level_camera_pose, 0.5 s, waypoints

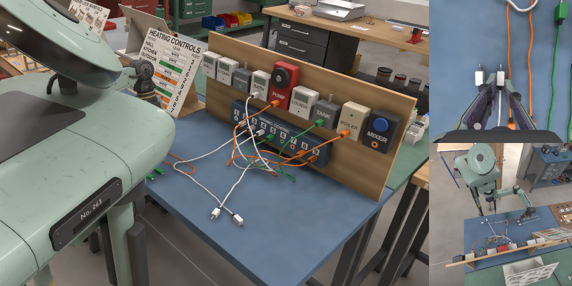R -175 684 1131, 20 97 -17, -65 0 -76, 14. Base. Camera 1558, 3 52 85, 100 -5 0
R456671533520597483435500424014 B500500500

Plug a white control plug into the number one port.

R460663534521597485442500418000 B500501500
